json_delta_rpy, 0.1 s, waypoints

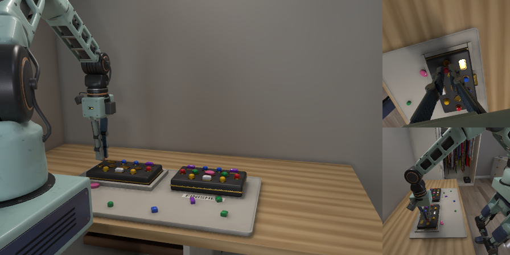R 608 157 91, 0 -1 -100, 100 -1 0, 14. Base. Camera -350 -375 417, 95 23 -23, 24 -97 0

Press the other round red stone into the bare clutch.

{"arm": {"position": {"x": 2.9, "y": 9.0, "z": -3.0}, "rotation": {"roll": 0.3, "pitch": -0.3, "yaw": -0.5}, "grip": 0.00}, "base": {"forward": -0.1, "left": -0.1, "turn_left": 0.0}}
